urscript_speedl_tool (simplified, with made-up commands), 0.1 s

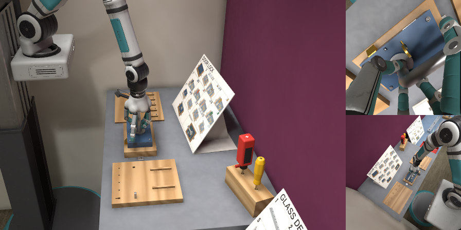R -124 796 1259, -1 99 12, 99 -1 12, 14, tips 0 -15 146, 89 -29 145, 9 12 146, -9 13 146, -89 -29 145. Base. Camera 1713, 1 51 86, 100 -2 0

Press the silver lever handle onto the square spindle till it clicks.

speedl(in_tool([0.002, 0.000, -0.008, 0.00, 0.00, 0.00]), a=5)
rq_move(253)
set_thumb([0.000, -0.101, 0.051])
set_index([0.000, 0.000, 0.000])
set_middle([0.050, 0.080, 0.040])
set_ring([-0.040, 0.080, 0.050])
set_little([0.000, 0.000, 0.000])
set_base([0.000, 0.000, 0.00])
